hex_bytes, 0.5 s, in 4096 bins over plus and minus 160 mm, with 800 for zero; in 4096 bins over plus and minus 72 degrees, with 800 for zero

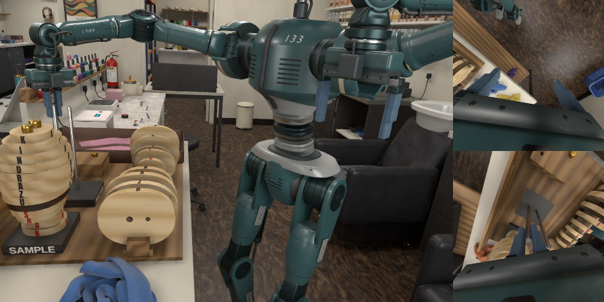R -475 242 919, 0 100 0, 65 0 76, 13. L 223 133 555, 0 100 0, 66 0 -75, 110. Base. Camera 1324, 2 34 94, 100 -6 0

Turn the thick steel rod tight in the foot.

8017F68097FD802E93EE9800800800800800800000800800800
